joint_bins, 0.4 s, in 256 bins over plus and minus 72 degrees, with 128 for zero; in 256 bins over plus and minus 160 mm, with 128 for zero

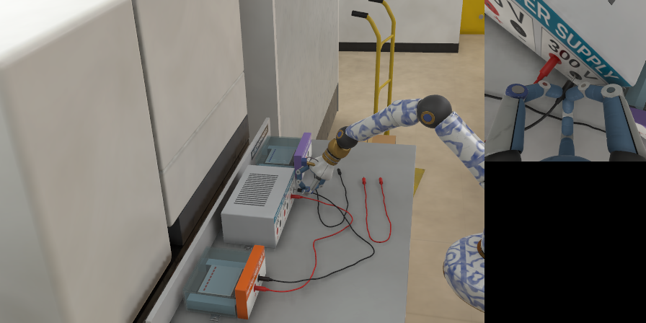R joints 19 41 -5 84 46 31 22, 701 -171 44, 59 11 -80, 19 -98 1, 7, tips 0 -13 133, 9 5 128, -6 9 133. Torso joints 509. Base. Camera 325 1571 1109, 28 -84 -47, -96 -28 -7

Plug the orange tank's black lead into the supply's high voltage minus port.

130 128 132 130 131 124 124 0 128 131 126 127 128 128 130 126 126 128 128 128 128
